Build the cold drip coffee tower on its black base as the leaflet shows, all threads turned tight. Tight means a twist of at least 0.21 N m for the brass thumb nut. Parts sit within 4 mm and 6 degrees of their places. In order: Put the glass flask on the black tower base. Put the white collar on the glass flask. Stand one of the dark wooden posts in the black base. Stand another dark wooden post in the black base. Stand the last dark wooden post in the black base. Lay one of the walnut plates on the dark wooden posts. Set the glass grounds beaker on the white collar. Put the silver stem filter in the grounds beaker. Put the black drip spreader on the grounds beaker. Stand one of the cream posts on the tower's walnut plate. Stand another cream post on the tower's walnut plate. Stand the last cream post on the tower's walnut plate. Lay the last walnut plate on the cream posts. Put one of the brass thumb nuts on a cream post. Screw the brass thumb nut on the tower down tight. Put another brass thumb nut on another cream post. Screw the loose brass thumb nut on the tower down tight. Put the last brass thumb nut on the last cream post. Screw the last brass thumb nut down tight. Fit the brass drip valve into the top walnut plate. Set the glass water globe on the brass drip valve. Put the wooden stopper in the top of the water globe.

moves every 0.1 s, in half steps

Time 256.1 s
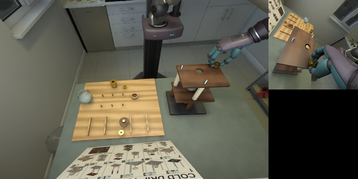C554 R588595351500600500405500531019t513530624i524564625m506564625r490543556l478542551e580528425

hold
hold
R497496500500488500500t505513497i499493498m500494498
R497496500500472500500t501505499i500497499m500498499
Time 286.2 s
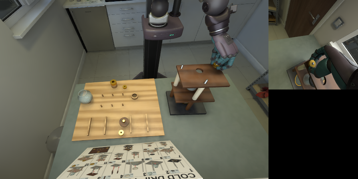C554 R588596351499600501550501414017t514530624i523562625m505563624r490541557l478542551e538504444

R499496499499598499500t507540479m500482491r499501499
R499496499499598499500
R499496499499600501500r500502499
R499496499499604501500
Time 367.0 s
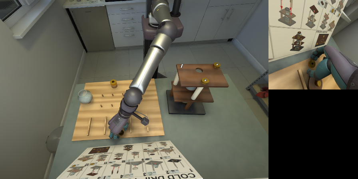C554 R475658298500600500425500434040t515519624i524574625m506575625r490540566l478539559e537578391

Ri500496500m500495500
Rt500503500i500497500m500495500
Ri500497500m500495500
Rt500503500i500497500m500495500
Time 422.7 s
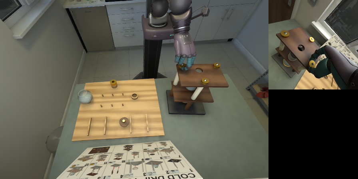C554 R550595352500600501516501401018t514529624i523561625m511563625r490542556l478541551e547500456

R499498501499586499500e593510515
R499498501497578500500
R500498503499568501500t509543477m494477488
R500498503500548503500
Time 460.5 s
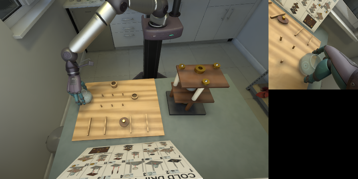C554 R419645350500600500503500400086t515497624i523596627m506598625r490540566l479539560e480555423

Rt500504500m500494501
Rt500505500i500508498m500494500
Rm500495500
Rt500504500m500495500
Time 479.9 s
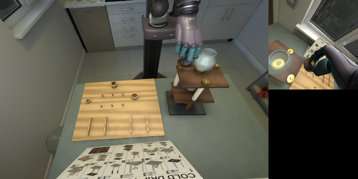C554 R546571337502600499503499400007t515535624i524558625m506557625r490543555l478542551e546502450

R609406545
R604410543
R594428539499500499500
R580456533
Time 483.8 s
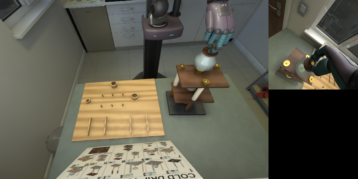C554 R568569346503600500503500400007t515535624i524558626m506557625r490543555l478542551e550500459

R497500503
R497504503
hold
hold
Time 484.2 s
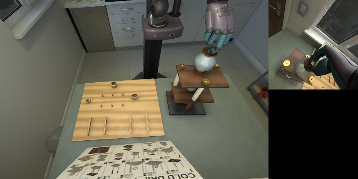C554 R568569346503600500503500400007t515535624i524558626m506557625r490543555l478542551e550500459

hold
hold
Rt501510497i499493497m500496498
Rt500503499i500498499m500499499
Rt500499500i500501500m500501500
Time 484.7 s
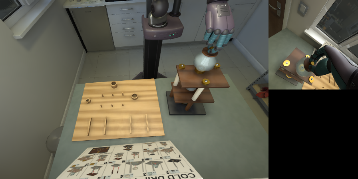C554 R568569346503600500503500400008t515534624i524558625m506558625r490543555l478542551e550500459

Rt500497500i499503500m500503500
Rt500495500i500505500m500505500
Rt500483500i501517500m500518500r500498504l500499503
Rt500481500i500519499m500516500
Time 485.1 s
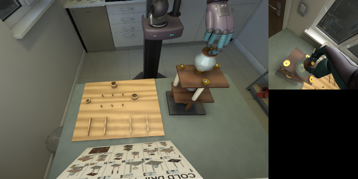C554 R568570346503600500503500400021t515529624i524565625m506565625r490543556l478541551e550500459

Rt500482499i499517499r500498507l501498506
Rt500495500i499505500m501506501r500500504l501499503
Rt500503501i500497501r500500502
Rt500506501i500494501m501502501r500500502l500500502
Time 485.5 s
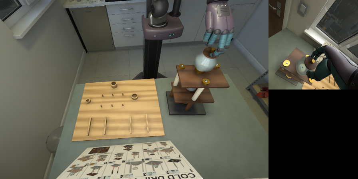C554 R568570346503600500503500400046t515516624i523577625m506577625r490541562l479540556e550500459

hold
Ri500498500r500500502
Rm500499501r500500502l500500502
hold
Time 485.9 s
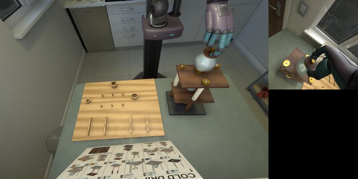C554 R568569346503600499503499400041t515519625i523574626m507576625r490541565l478539559e550500459

R499498504m500499500r500499501
R499494504
R497476503l501500500
R497456503
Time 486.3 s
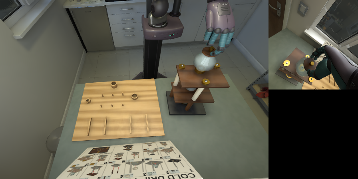C554 R568568346503600500503500400040t515519625i523574626m507575625r490540566l479539560e550499460

R491448503m500499500
R483452503
R456476501
R428498498
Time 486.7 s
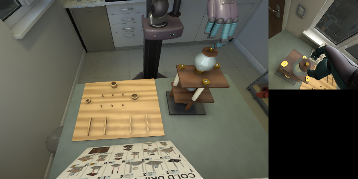C554 R565562346503600500503500400040t515519625i523574626m507574625r490540566l479539559e549499461

R395518499
R376528499
R363532500
R360534500
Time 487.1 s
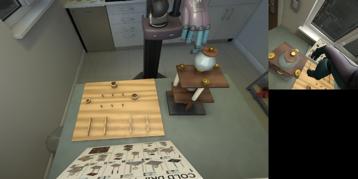C554 R546566345503600500503500400040t515519625i523574626m507574625r490540566l479539559e546499460

R370532499
R384528499
R411522501e490506479
R438514502
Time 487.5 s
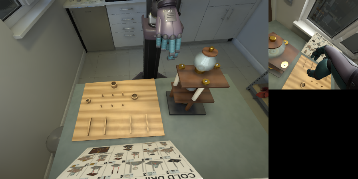C554 R528571345503600500503500400040t515519625i523574626m507574625r490540566l479539559e543500457

R466508503
hold
R493500501
hold
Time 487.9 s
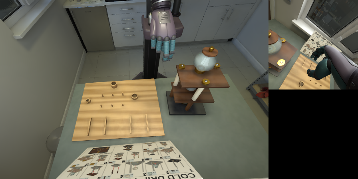C554 R526571345503600500503500400040t515519625i523574626m507574625r490540566l479539559e542500456

hold
hold
R500500503
hold
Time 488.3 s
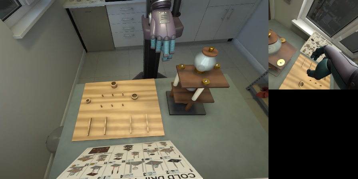C554 R525571344503600500503500400040t515519625i523574626m507574625r490540566l479539559e542500455

hold
hold
hold
hold
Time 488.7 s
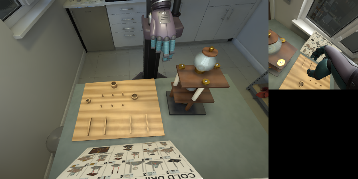C554 R526571345503600500503500400040t515519625i523574626m507574625r490540566l479539559e542500455

done
